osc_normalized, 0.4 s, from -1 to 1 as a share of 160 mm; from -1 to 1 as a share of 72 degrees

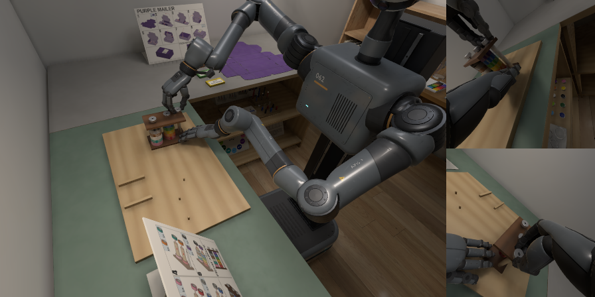R 522 -323 139, 1 0 -100, 100 10 1, 15, tips 16 28 123, 25 60 125, 6 58 124, -14 42 57. L 447 -219 5, 4 -4 -100, -70 71 -6, 28, tips 58 -103 74, 33 -143 96, 6 -153 101, -22 -144 97. Base. Camera 707 388 660, -34 -62 -71, -90 44 5

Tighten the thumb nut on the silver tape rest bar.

[0.000, -0.004, -0.001, 0.001, 0.005, -0.365, 1.00, 0.000, 0.000, 0.000, 0.000, 0.000, 0.000, 0.000, 0.000, 0.000, 0.000, 0.000, 0.000, 0.000, 0.000, 0.000, 0.000, 0.000, 0.000, 0.73, 0.000, 0.000, 0.000, 0.000, 0.000, 0.000, 0.000, 0.000, 0.000, 0.000, 0.000, 0.000, 0.000, 0.000, 0.000]
